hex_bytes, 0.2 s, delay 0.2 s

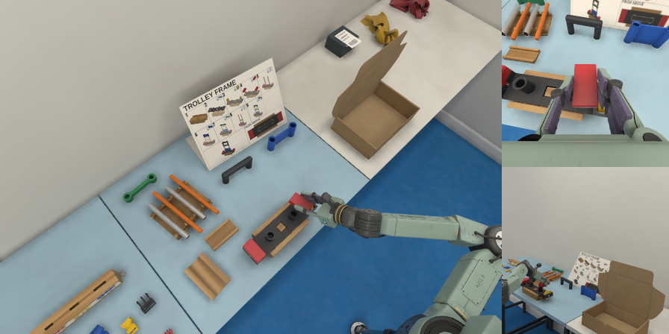R 215 1007 380, -61 63 48, 62 0 79, 39. Base. Camera 1142, 3 89 46, 100 -3 0

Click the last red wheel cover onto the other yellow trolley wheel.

7F48597FB7C07FB82BC5F800800800
